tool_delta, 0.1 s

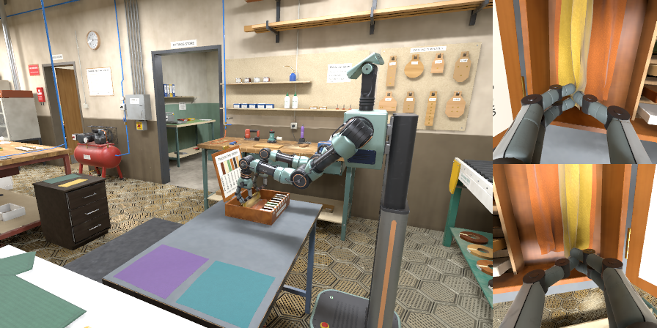R 75 571 1640, -18 98 -3, -89 -15 42, 0, tips 0 -2 142, 12 1 145, -12 7 146. L -19 571 1445, -10 98 16, 89 16 -42, 0, tips 0 6 143, 12 -7 145, -12 -6 144. Base. Camera 1458, 0 24 97, 100 0 0

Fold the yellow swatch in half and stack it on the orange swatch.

R499497502501500500500t500505498i500494497m500492496 L499503502499500500500t500494497i500507497m500505498 B500500500
